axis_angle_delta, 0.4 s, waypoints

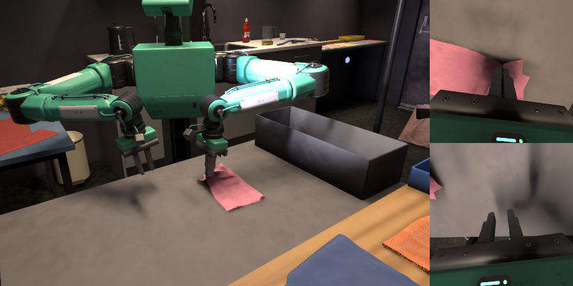R 541 -100 72, -8 14 -99, 47 -87 -17, 22. L 551 97 50, 4 -9 -99, -90 -44 0, 2. Base. Camera 1437 32 534, -91 9 -40, 10 99 -2

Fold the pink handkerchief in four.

right position: 0.0 0.0 0.0
left position: -1.1 3.1 3.5; rotation: -0.95 -0.31 -0.06 7.9; gripper: 0.2
base: 0.0 0.0 0.0
